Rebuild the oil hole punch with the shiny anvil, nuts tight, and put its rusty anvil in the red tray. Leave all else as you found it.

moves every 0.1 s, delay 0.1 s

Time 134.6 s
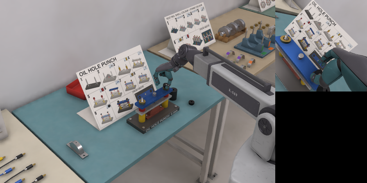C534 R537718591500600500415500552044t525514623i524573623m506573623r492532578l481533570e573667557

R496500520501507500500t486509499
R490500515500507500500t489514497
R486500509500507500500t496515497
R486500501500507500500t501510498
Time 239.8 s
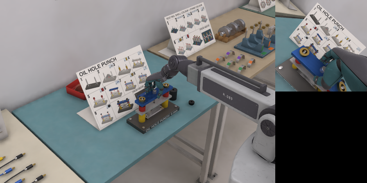C534 R525721572498600497420500560044t514517622i522578623m505576624r487574620l472572608e564669539

R499506501
R499505501
R500504501
R500504500
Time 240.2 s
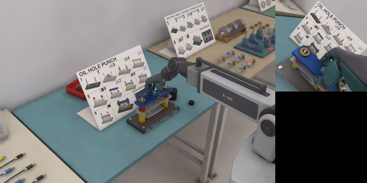C534 R525723573498600497420500560044t515517622i521578623m504576624r487573620l472572608e564671540

hold
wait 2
R499501501t503530490i500483497m500490497r501495499
R499501501500499500500t501510498i500494499m500496499r500498500
Rt500501500i500501500m500501500r500501500
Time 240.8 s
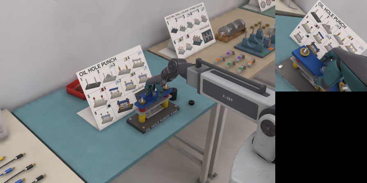C534 R525725573498600497420500560044t515517622i521578623m504576623r487573620l472572608e564672540

Rt500499500l500501500
Ri500501500m500501500r500501500l500502500
Ri500501500m500501500r500502500l500502500
Rt500498499i500503500m500503500r500504500l500503500
R500499500t500494499i500506500m500506500r500508500l500508499
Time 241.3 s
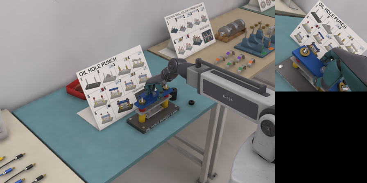C534 R525725573499600497419500559050t515514622i521580623m504578623r487575620l472575608e564672540

R500491501t500491500i500509500m500508500r500510500l501510498
R500481501500501500500i500509499m500508499r500510500l501509498
R500473501500502500500t500497500i500505499l500508498
R501470505500502500500t500501500i500501500
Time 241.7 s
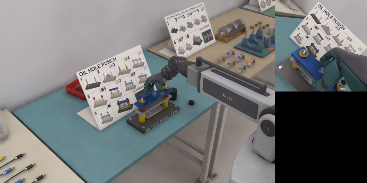C534 R525721573498600498420500559066t515506622i521589623m504586623r487586620l473584606e564669540

R505476522500503500500t500501500i500498500
R511486540500504500500
R514494551500505499500i500498500
R514498553500505499500
